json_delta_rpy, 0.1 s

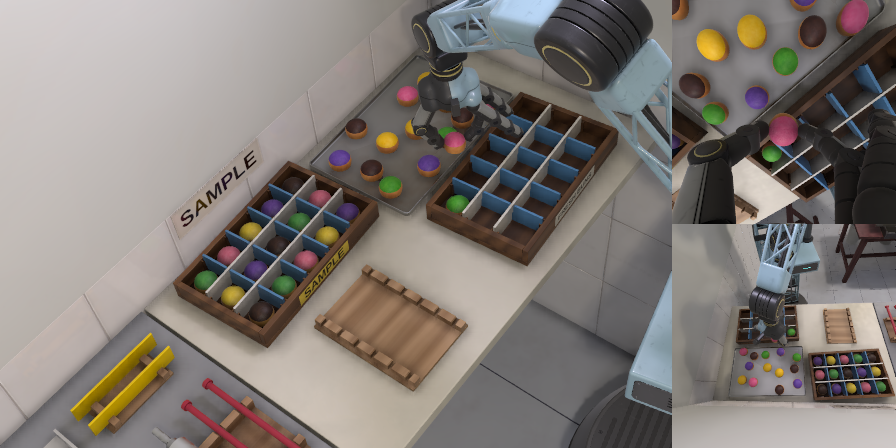R 643 -137 115, -2 -5 -100, -79 -61 5, 37, tips 0 -32 176, 30 113 167, 0 29 177, -30 116 164. Base. Camera 39 1065 1508, 39 -51 -77, -87 -48 -13

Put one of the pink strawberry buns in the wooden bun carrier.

{"arm": {"position": {"x": -15.8, "y": 6.5, "z": -3.9}, "rotation": {"roll": -0.1, "pitch": 0.3, "yaw": 0.2}, "grip": 0.15}}
